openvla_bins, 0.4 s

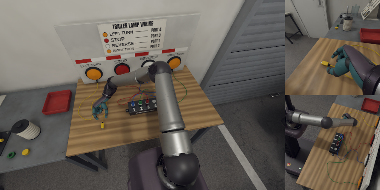R -261 142 787, 13 97 21, -98 16 -12, 24, tips 15 19 125, 15 74 125, 6 44 74, -10 40 66, -22 39 59. Base. Camera 759, 0 -62 -79

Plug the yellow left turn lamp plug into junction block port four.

129 152 131 128 130 133 54 128 132 128 128 125 128 128 128 128 128 128 128 128 128 128 128 128 128
